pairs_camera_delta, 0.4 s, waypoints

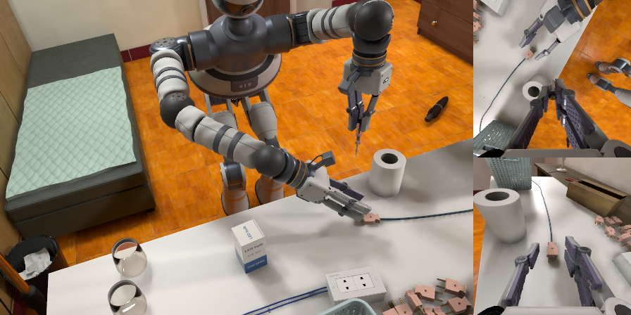R 277 104 911, 89 42 18, -11 59 -80, 46. L 275 -79 880, 10 74 66, -70 -42 58, 10. Camera 766, -11 -74 -66

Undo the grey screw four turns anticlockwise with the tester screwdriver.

R: position x=+20 y=+22 z=+13 rotation rx=+0.0 ry=+0.1 rz=+0.0 grip=-8 | L: position x=+0 y=+0 z=+0 rotation rx=-0.1 ry=-0.1 rz=-0.1 grip=-10
